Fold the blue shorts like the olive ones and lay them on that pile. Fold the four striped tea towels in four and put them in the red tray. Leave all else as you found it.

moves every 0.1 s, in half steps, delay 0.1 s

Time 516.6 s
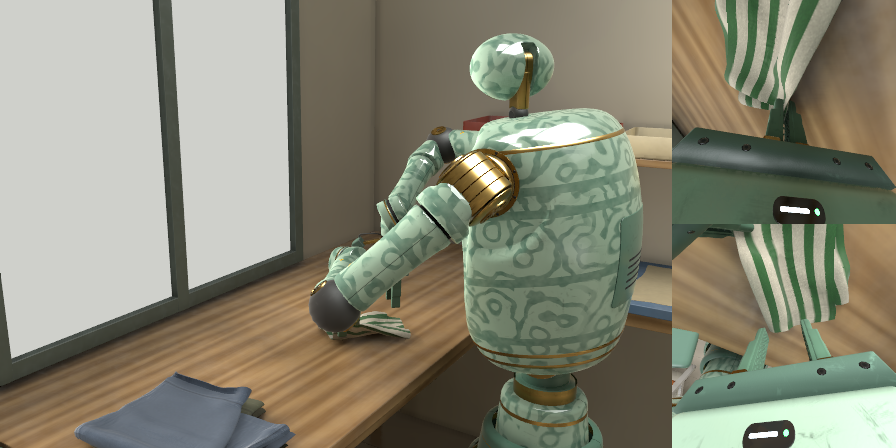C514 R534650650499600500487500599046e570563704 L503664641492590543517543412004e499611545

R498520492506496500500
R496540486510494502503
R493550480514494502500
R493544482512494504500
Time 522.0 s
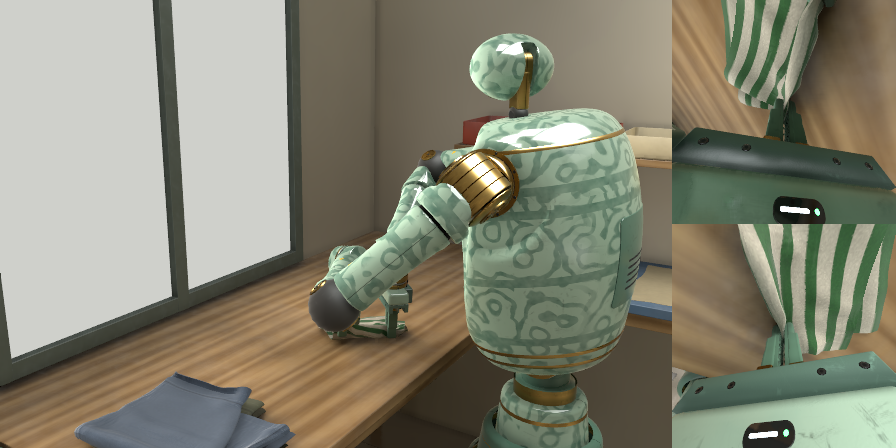C514 R533669645499600507482493598005e564577695 L503664641492591541517542411004e499611546

R500488500502500500500e494484498 L500488502496500498500
R502484500504500502500 L500480502492500498500
R502480500 L500476502490500498500
R502482500504500500500 L500476504492500498500
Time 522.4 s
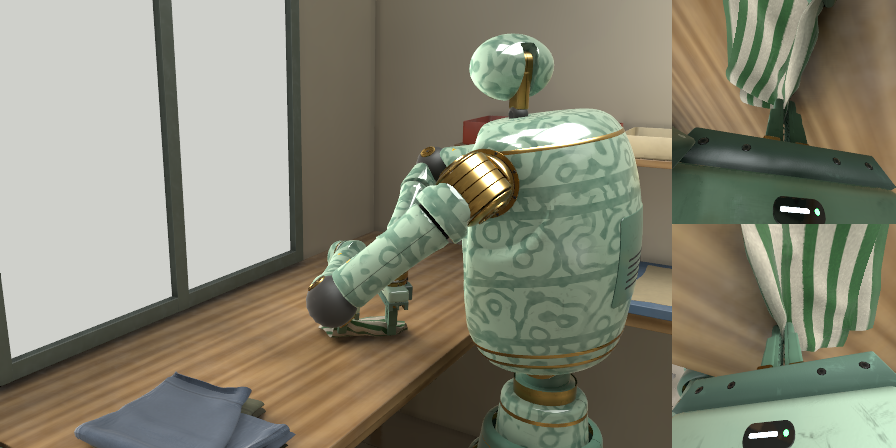C514 R533667646498600508482492598005e563574695 L502662641493592538517538409004e498610548

R502488500 L500486502494500498500
hold
R500500500
hold
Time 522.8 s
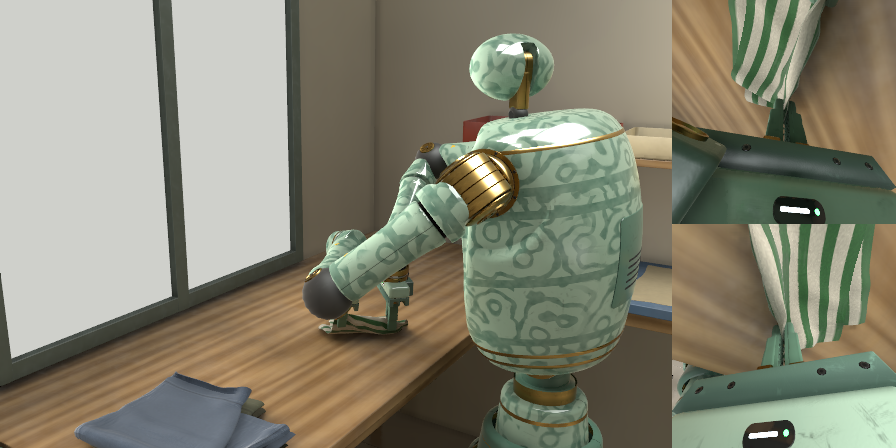C514 R533665646498600510482490598005e563572695 L502659641494594533518534408004e496608551

hold
hold
L500500500
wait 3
R500478504 L500478508496500500500
R500456508 L497454518490500498500
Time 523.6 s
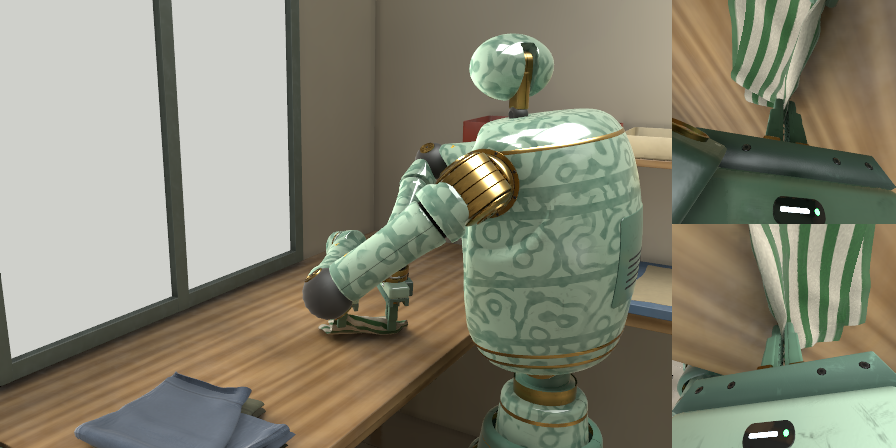C514 R533665646498600510482490598005e563572695 L502659642493594533518534408004e496608551

R500446512 L495442522486500496500
R498450512 L497444522486500496500
R498450512 L497446520486500498500
R498448512 L495444520486500498500
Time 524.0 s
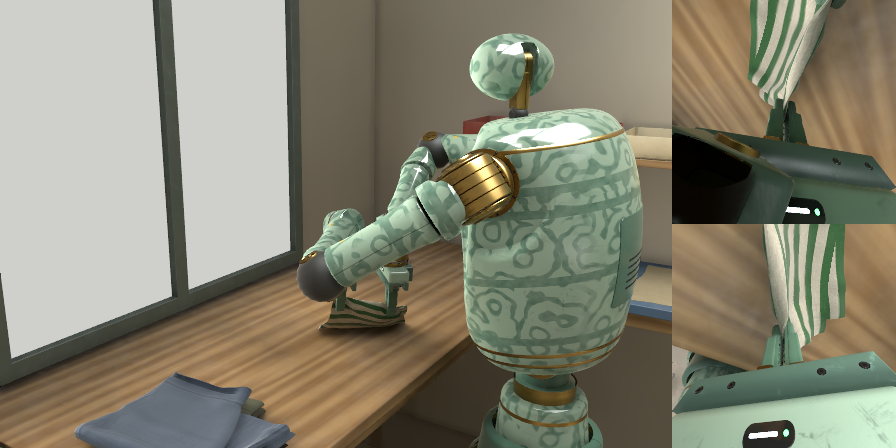C514 R533655648498600509482490598005e564565698 L502649646495597525518526405004e493601560

R499446518496500498500 L497442520486500496500
R497444526494500498500 L497440520484500497500
R495444532492500498500 L497440518482500497500
R495444532492500498500 L497440518482500497500
